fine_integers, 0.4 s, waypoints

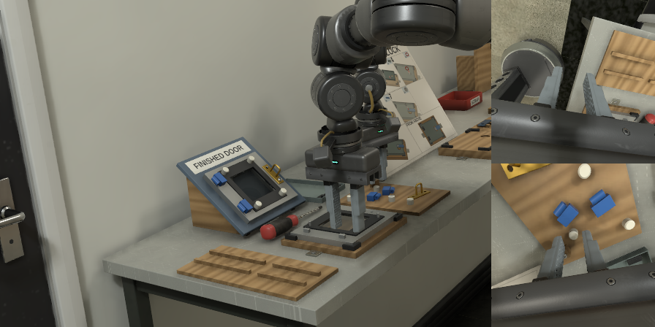R 428 -224 35, 0 0 -100, 70 71 0, 26. L 468 283 120, 0 0 -100, 87 -49 0, 31. Base. Camera 395 1465 560, 18 -95 -27, -98 -16 -11
42781,-22402,3507,-11880,-29060,9,2624,46813,28318,11970,-27091,-15899,-17,3073,0,0,0

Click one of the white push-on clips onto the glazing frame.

42979,-22371,1907,-11884,-29064,-4,2624,46916,28427,12042,-27045,-15875,-45,3073,-1,0,0
